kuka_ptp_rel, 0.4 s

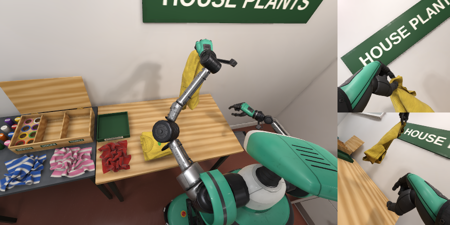R joints 2 58 8 120 93 -30 -31, 524 -234 195, 53 41 -74, 58 45 68, 21, tips 15 22 124, 15 72 125, 7 43 74, -10 41 66, -22 39 60. L joints 107 22 -48 82 41 -72 34, 644 52 574, 65 -17 -74, -71 19 -67, 0, tips 16 -43 122, 16 -59 125, 7 -45 62, -10 -43 56, -22 -42 51. Torso joints 232. Base. Camera -17 449 971, 60 -24 -76, -25 -96 10

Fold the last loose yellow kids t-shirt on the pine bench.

L: GRIP(0.5)
